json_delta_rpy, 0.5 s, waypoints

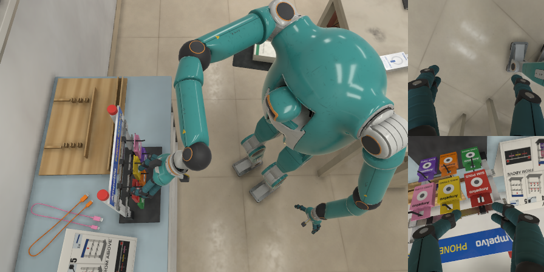R 650 -37 1071, 63 -33 -70, 57 81 14, 55, tips 0 -36 145, 12 37 147, -12 36 147. L 31 365 351, 1 0 -100, 2 -100 0, 126, tips 0 75 145, 12 -74 147, -12 -74 147. Base. Camera 629 243 1916, -23 -33 -92, -85 53 3

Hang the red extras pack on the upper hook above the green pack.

{"right": {"position": {"x": -42.3, "y": -77.4, "z": 26.4}, "rotation": {"roll": 0.2, "pitch": 0.5, "yaw": -0.7}, "thumb": {"thumb_x": 0.0, "thumb_y": 0.0, "thumb_z": -0.1}, "middle": {"middle_x": 0.0, "middle_y": 0.2, "middle_z": -0.6}}, "left": {"position": {"x": -0.4, "y": -0.3, "z": 0.1}}, "base": {"forward": 0.0, "left": -0.2, "turn_left": 0.0}}
